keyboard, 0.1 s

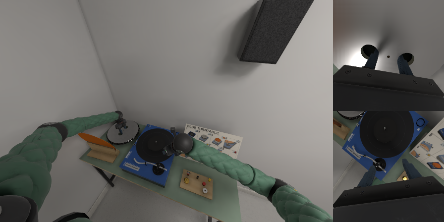R 23 608 378, -24 88 40, 86 0 51, 75. L -449 888 770, 0 100 0, 33 0 94, 50. Base. Head 9 39. Camera 923, 0 63 78, 100 0 0

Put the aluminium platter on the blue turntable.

L> a1 r4 x10
